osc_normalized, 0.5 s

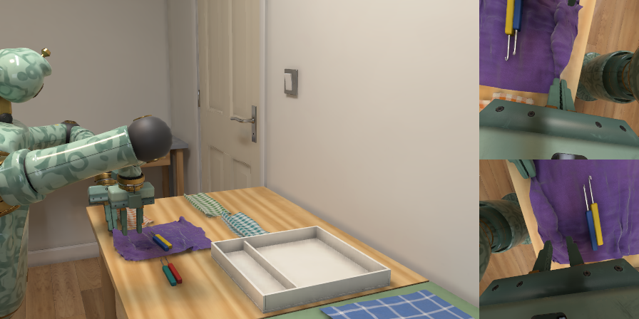R 427 -26 59, -1 11 -99, 100 4 -1, 28. L 398 108 27, 0 -46 -89, -100 0 0, 2. Base. Camera 189 -1307 521, 39 90 -21, 92 -40 -1

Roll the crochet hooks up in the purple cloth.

[0.370, 0.042, -0.073, -0.119, -0.016, 0.123, 0.39, 0.000, 0.000, 0.000, 0.000, 0.000, 0.000, 0.92, 0.000, 0.000, 0.000]
